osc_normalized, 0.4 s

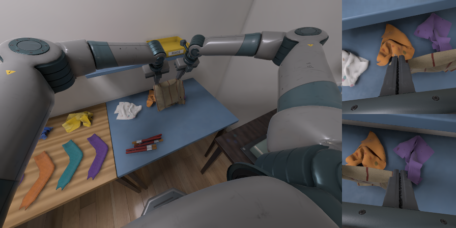R 736 -340 235, 50 8 -86, 5 -100 -6, 2. L 736 -188 236, 50 -9 -86, -5 -100 8, 2. Base. Head -23 49. Camera 128 -33 651, 60 -25 -76, -38 -92 0

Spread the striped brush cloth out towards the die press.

[-0.169, 0.000, -0.098, 0.008, 0.016, 0.000, 1.00, -0.168, -0.002, -0.094, 0.008, 0.011, 0.000, 1.00, 0.000, 0.000, 0.000, 0.000, 0.000]
